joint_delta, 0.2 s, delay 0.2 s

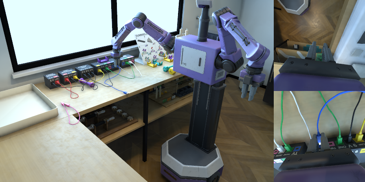R joints 140 32 -63 93 46 -52 14, 251 -694 72, 0 -5 -100, 100 1 0, 15. L joints 160 -14 -57 114 49 -81 -42, 330 486 276, 0 0 -100, 0 100 0, 24. Torso joints 683. Base. Camera 1365 920 801, -57 -69 -45, -77 64 0

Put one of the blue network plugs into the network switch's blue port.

R474541517450497502504485 L500501500500500500500500 B500500500
